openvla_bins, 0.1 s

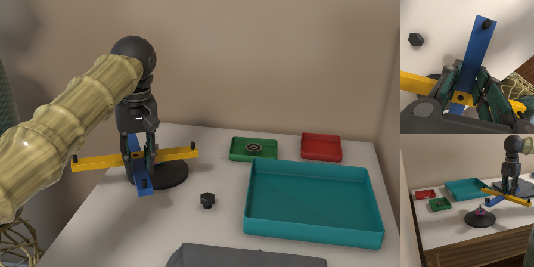R -132 63 980, -2 89 45, -97 10 -24, 29. Base. Camera 614, 1 -90 -44

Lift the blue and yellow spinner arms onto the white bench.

127 141 120 128 117 122 44 128 128 128
